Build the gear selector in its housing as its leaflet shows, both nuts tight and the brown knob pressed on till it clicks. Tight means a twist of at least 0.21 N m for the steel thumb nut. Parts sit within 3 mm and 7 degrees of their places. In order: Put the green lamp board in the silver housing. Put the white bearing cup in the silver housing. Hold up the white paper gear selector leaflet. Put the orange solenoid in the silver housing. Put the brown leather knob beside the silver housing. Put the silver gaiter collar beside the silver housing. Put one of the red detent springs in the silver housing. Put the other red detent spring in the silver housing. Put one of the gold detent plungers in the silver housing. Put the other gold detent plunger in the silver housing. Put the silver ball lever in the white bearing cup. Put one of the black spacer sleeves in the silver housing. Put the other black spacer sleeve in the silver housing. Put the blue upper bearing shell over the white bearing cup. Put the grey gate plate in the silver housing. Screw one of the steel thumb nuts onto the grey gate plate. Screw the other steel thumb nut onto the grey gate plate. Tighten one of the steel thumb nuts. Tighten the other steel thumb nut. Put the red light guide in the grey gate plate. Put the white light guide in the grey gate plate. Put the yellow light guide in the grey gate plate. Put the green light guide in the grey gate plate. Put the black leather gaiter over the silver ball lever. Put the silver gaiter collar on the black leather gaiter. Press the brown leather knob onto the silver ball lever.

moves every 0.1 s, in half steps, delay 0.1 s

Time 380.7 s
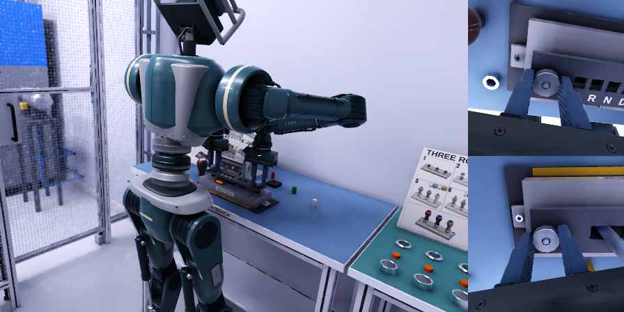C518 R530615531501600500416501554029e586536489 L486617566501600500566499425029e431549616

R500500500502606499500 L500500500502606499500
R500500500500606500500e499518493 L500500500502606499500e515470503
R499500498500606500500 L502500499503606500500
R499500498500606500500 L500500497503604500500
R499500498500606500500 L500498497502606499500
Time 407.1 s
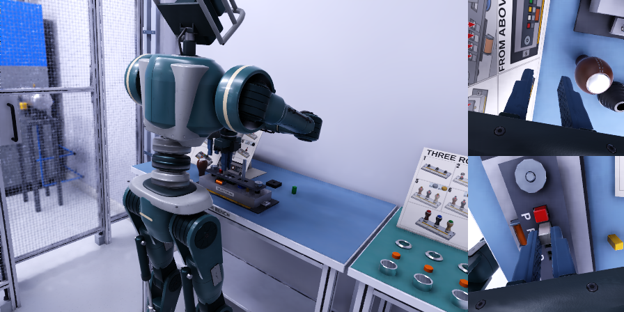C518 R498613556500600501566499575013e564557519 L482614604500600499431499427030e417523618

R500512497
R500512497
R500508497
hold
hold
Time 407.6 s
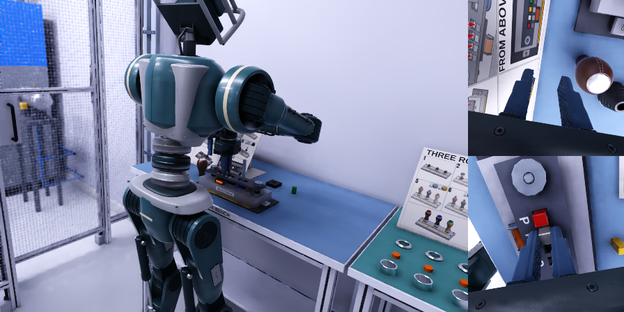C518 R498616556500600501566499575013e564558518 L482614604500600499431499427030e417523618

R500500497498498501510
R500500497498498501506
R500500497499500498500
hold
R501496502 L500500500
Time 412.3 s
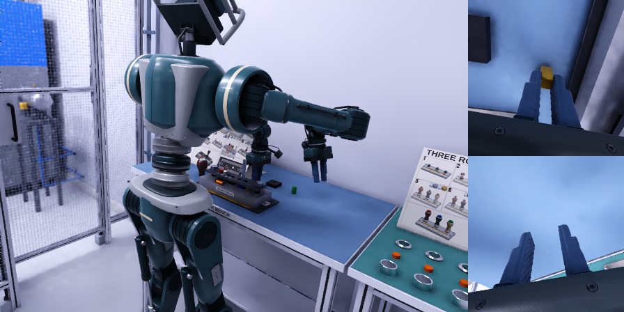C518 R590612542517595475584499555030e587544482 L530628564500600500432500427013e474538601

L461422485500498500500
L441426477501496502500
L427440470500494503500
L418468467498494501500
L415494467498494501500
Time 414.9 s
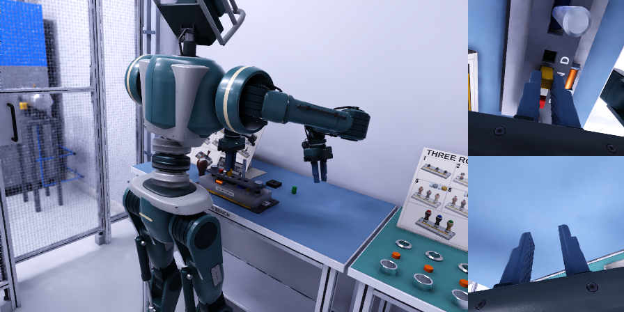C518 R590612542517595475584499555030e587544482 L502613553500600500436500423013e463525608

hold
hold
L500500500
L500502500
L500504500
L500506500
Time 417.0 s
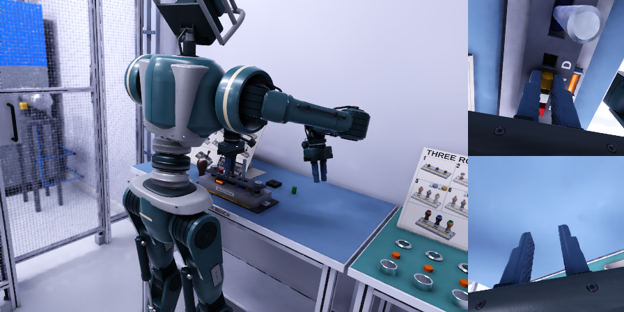C518 R590612542517595475584499555030e587544482 L502617553500600500436500423013e464528608

L500504500
L500506500
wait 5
L500504500
L501504502
L502504499
L500504497
hold
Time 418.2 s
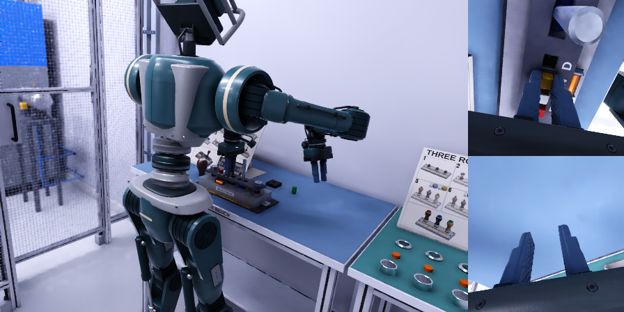C518 R590612542517595475584499555030e587544482 L502617553500600500436500423013e464528608

L499504498
L497504497
L496504498
hold
L496504501498500501500
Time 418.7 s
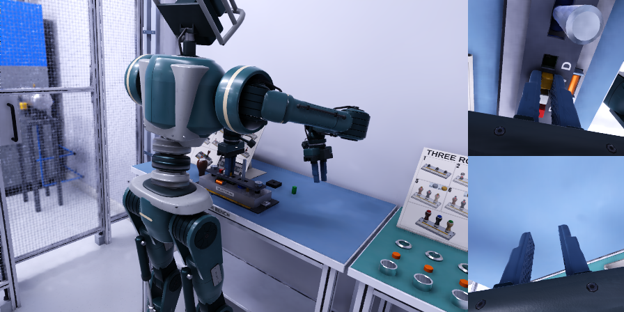C518 R590612542517595475584499555030e587544482 L502617553501600500436501423013e464528608

L497504503
hold
L498506504
L501506504
L503504503
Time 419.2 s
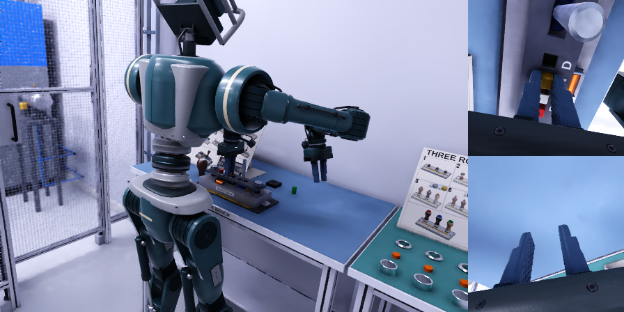C518 R590612541517595475584499555030e587544482 L502617553500600499436500423013e463528608

L504504505
L504504502
L506506500
L506504500
L507504499
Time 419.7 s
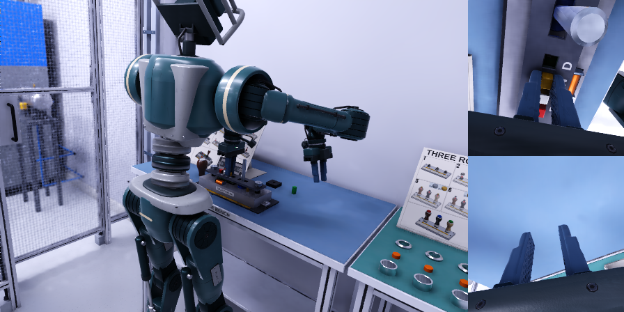C518 R590612542517595475584499555030e587544482 L502617553500600500436499423013e464528608

L506504498
L505504496
L506504495
L505504493
L502502493
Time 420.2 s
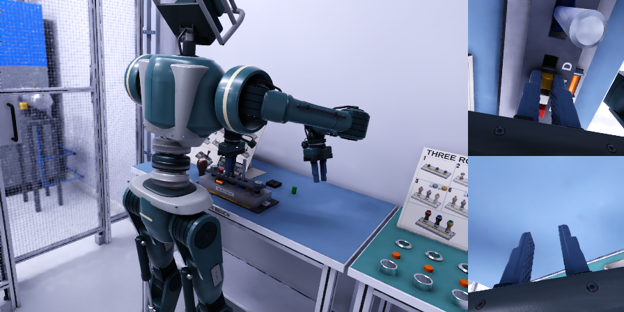C518 R590612542517595475584499555030e587544482 L503617553499600501436500423013e464528608

L500502494
L499504496
L497504497
L497504500497500500500
hold
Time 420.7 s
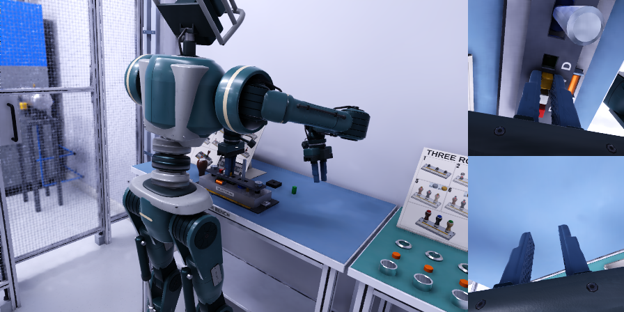C518 R590612542517595475584499555030e587544482 L502617553500600500436500423013e464528608

L497504503500498500500
hold
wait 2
L496504501
hold
L495506504
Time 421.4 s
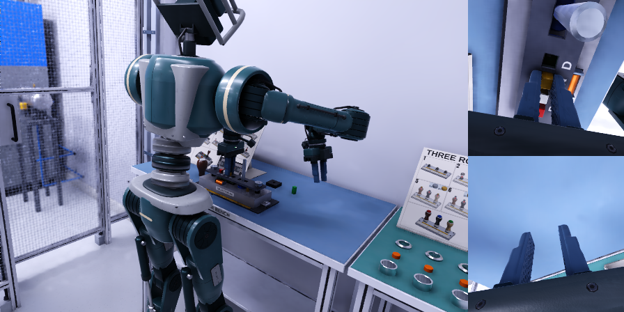C518 R590612542517595475584499555030e587544482 L502617553501600500437500422013e463529609

L494506505
L492504506
L492506509
hold
L495506510
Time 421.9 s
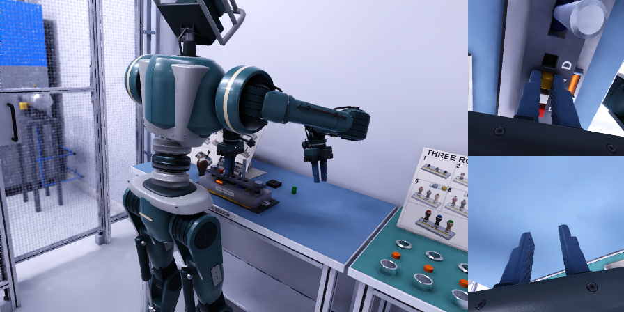C518 R590612541517595475584499555030e587544482 L502617553502600499437500422013e462529609

L497506505500500503500
L498506504498500501500
L500506503
L500502500500500500500
L500500500
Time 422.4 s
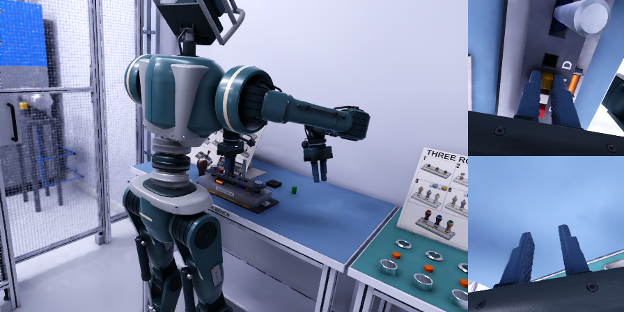C518 R590612542517595475584499555030e587544482 L502617553501600497437499422013e462529609

hold
L502502499
hold
L500504500
L501504502
hold
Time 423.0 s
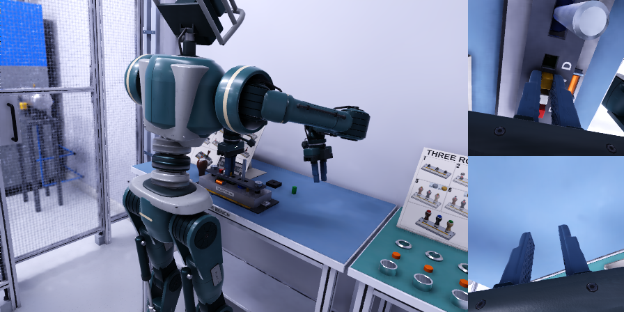C518 R590612542517595475584499555030e587544482 L502617553501600498437499422013e462529609

L501504504
L502504506
L505504506
L507504505
L508504506
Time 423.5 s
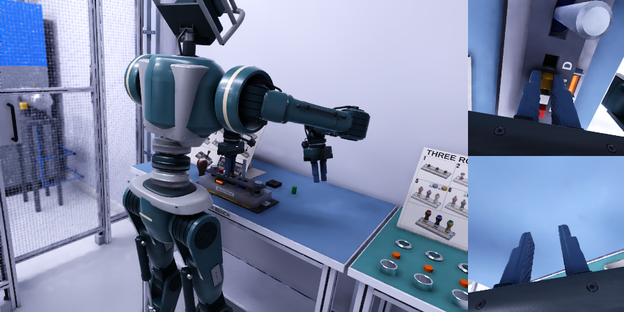C518 R590612541517595475584499555030e587544482 L502617553501600497437498423013e462529609

L509504508
L512504508
L512504505
L510504505
L507502502
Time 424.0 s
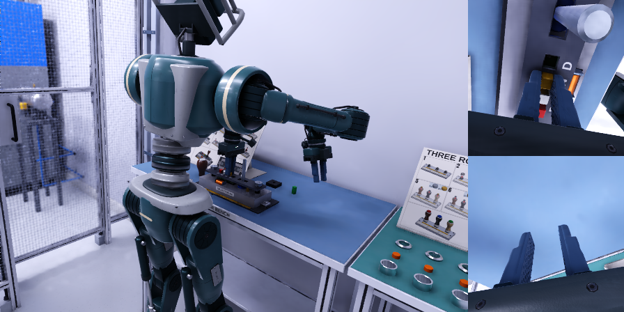C518 R590612542517595475584499555030e587544482 L502617553500600497437498423013e462529609

L504502502499500498500
L504502502500500500500
L501502502500500500500
L500498500
L500496500
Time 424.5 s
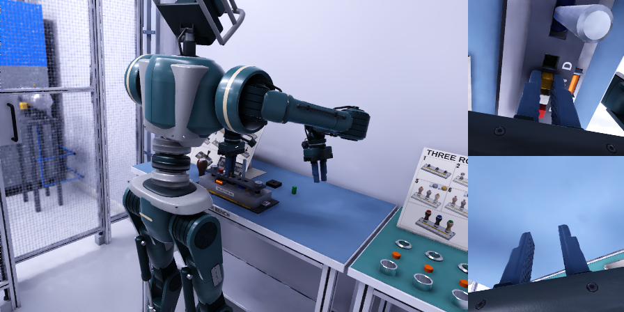C518 R590612542517595475584499555030e587544482 L502617553500600497437497423013e462529609

L498498501
L497502500
L499506498
L500506500
L500506500
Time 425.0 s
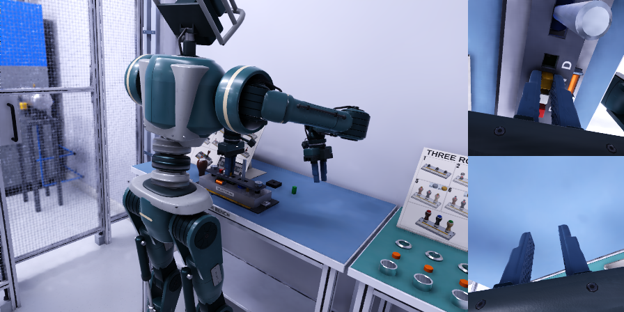C518 R590612542517595475584499555030e587544482 L502617553500600497437498423013e462529609

hold
L500504500
L502504499
L503504497
L502504496
L503504495
L502504493
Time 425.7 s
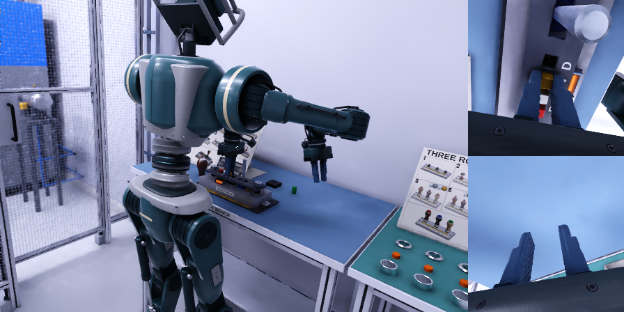C518 R590612542517595475584499555030e587544482 L502617553500600498437498422013e463529609

L502504490
L502504490497500500500
L502504487
L501504489
L501502492
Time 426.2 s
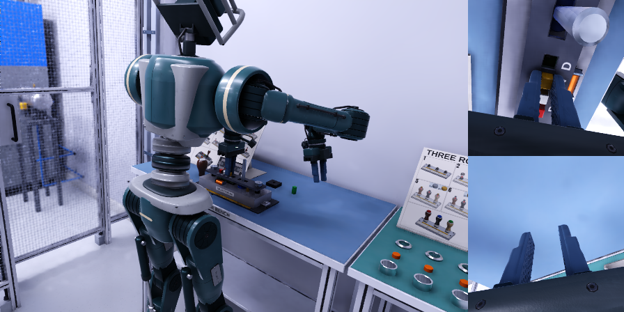C518 R590612542517595475584499555030e587544482 L502617553499600499437499422013e463529608

L499502496
L502500499500500500500
hold
hold
hold
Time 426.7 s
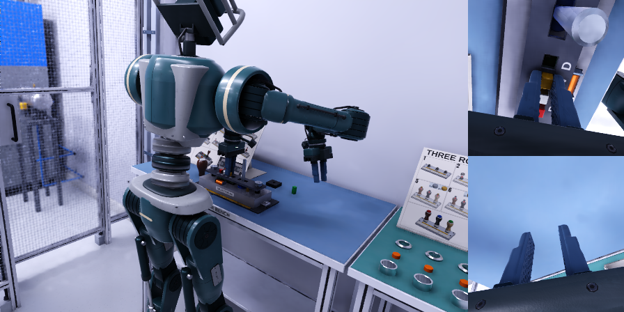C518 R590612542517595475584499555030e587544482 L502617553499600499437499422013e463529608

hold
L502500499500500500510
L502500499500500500506
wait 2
R492504506 L497488500
R480508517 L494466502
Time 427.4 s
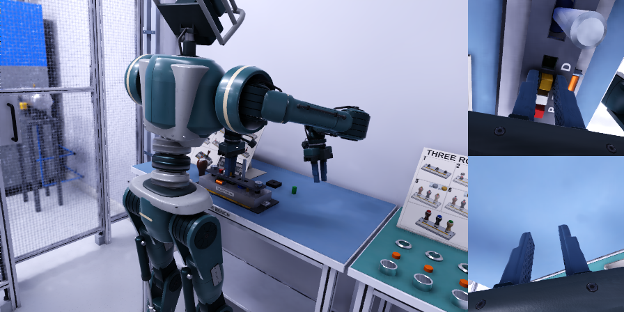C518 R590612542517595475584499555030e587544482 L503617553499600499437499422019e464529608

R465514530 L474458516
R451520541 L443470538
R442522549 L420482551
R442522549 L413490555
R451520541 L413496555500500500540e389480523
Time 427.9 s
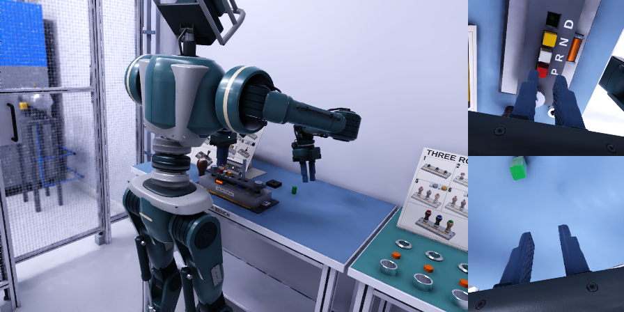C518 R579616551517595475584499555030e584548492 L491609560500600499437499422019e449523614

R464514528 L413502555500500500540e381484514
R479508518 L416504555502500499540e366510506
R491504508 L417506557503500500540e350532496
L418508561501500502535e340538478
L421508564e340542457
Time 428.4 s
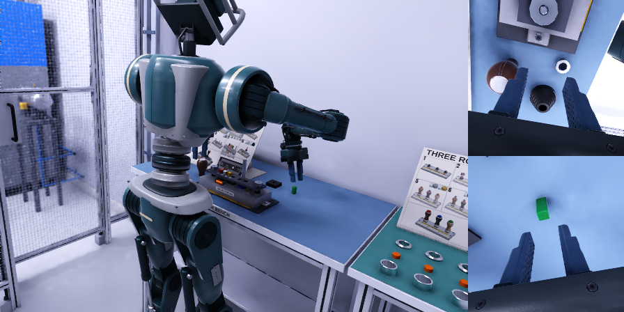C518 R571619558517595475584499555030e579550500 L468610575500600499437500422046e413524618

L417508560500498500500e346542436
L412508554e362530417
L421508543503500500500
L441506532
L465504517
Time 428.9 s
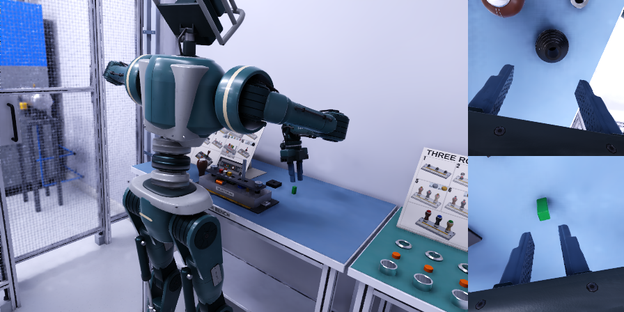C518 R571619558517595475584499555030e580550500 L444612591500600499438500422072e373533599

L486502509
L497500503
hold
hold
R500516503
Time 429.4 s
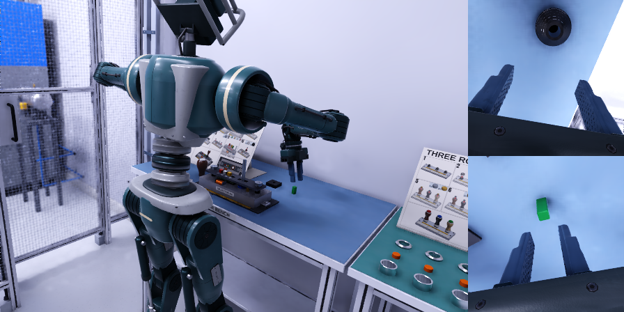C518 R571619558517595475584499555030e580550500 L439612593500600500438500422072e368534594

R498534504
R498540501500502500500
R500534500
R500520500
hold
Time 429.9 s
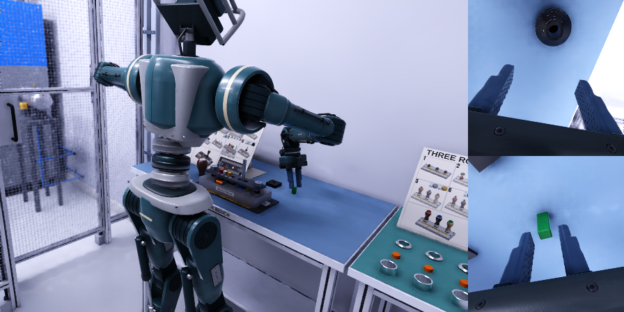C518 R571627558517595475584499554030e578554502 L439612593500600500438500422072e368534594

hold
R500500500500500500470
hold
hold
hold
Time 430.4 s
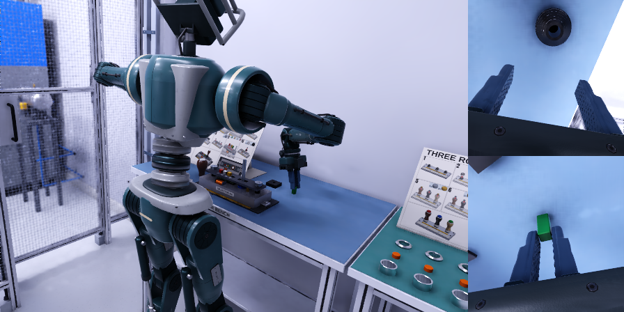C518 R571628558517595475584499554014e578554502 L439612593500600500438500422072e368534594

hold
hold
R498496501
R492478499500498500500
R479458497500496500500
R454450492500494500500
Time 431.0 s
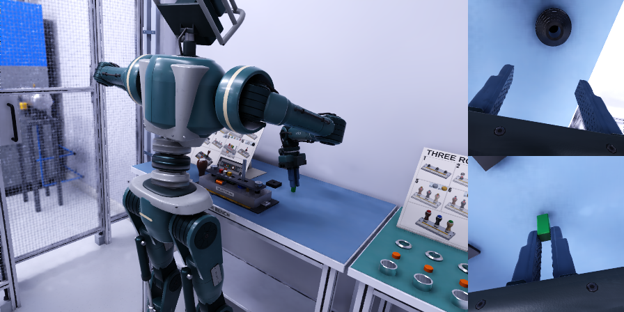C518 R569624558517595475584499555013e578553502 L439612593500600500438500422072e368534594

R430448488500492500500
R419448487498490501500
R416446487498490501500
R414446489500490500500e492470528
R416448487498490501500e488458536
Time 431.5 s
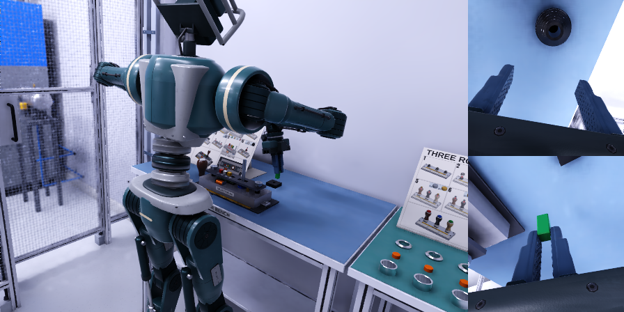C518 R549610555520595477579499562013e578549504 L439612593500600500438500422072e368534594

R416448487498490501500e484444543
R416448487498490501500e476434549
R415450486498490501500e469440550
R412454485498488501500e463450549
R410470487500488500500e456456550
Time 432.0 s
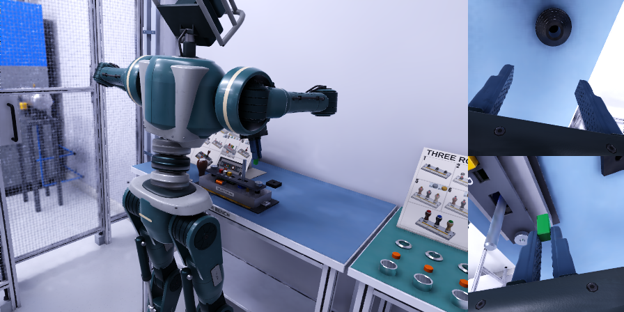C518 R525595551522595479571499570013e573534515 L439612593500600500438500422072e368534594

R413494487500490500500e447482552
R437538490498492501500e460518539
R464572494e472544523
R481572496501498502500
R487552498
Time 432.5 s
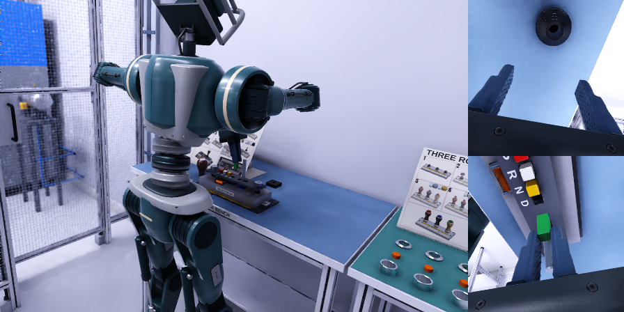C518 R508603549524595480566499575013e562533527 L439612593500600500438500422072e368533594

R494526500
hold
R500500500
hold
R500502500
R500506500
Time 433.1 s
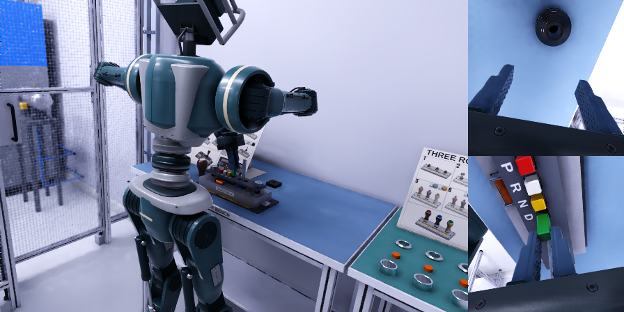C518 R507608549523595481566499575013e560537528 L439612593500600500438500422072e368533594

R500508497
R500510497
R500510500
R501510502
R500510500
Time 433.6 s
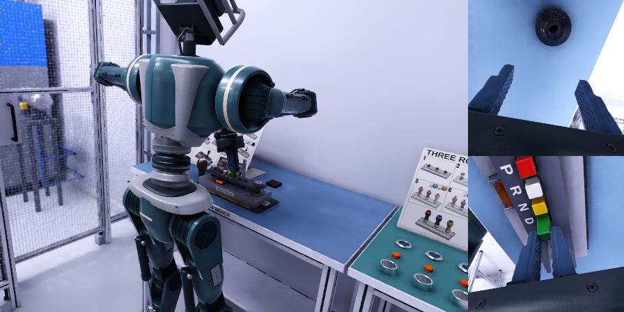C518 R507611548523595481566499575013e560539528 L439612593500600500438500422072e368533594

R500512500
R500516497
R500514497
R500510497
R500512497
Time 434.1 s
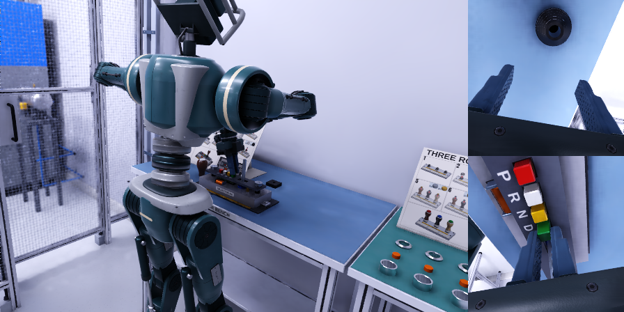C518 R507613549523595481566499575013e560540528 L439612593500600500438500422072e368533594

R500512497
hold
hold
hold
R500500497497502500510
R500500497497502500506
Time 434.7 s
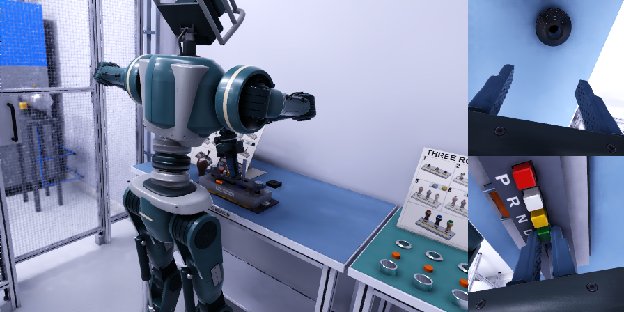C518 R507615549524595481566498575013e559541528 L439612593500600500438500422072e368533594

R500500500500500500500
hold
R500486500 L506504495
R500460500 L517512489
R501432502 L527520480
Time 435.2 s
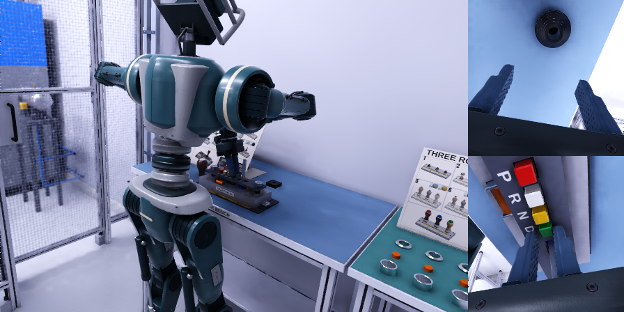C518 R507613548523595481566499575019e559541528 L440613592500600500438500422072e369533595

R501410502 L535528470
R512408490501500502500 L537528469e557514543
R532426470504500505500 L528522477e543512532
R552454451504500507500 L517512486e527510516
R568486438505500509500 L509504495e511504507
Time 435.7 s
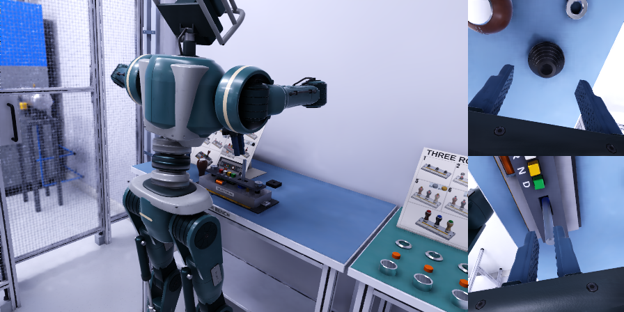C518 R512591544521596483566499575019e566529523 L449619585500600500437500422072e382535606

R574508430506502510500 Le501500502
R576522428509500511500
R573528431509500511500
R571530432506500510500
R572532434508500509500
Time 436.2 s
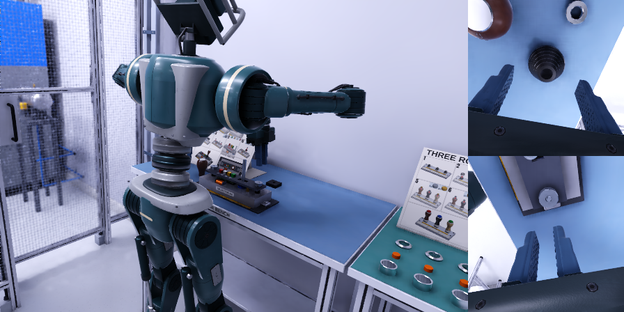C518 R532596525512599491566499575019e586530492 L449620585500600500437500422072e383535607

R572532434509500511500
R572532434508500509500
R572532434508500509500
R564528443508500509500
R549520456505502506500
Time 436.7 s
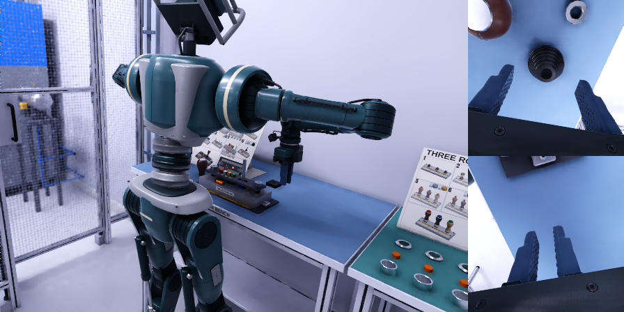C518 R553605507502600499566500575019e587534447 L449620585500600500437500422072e383535607

R531512474503502503500
R512506490
hold
hold
L496520501
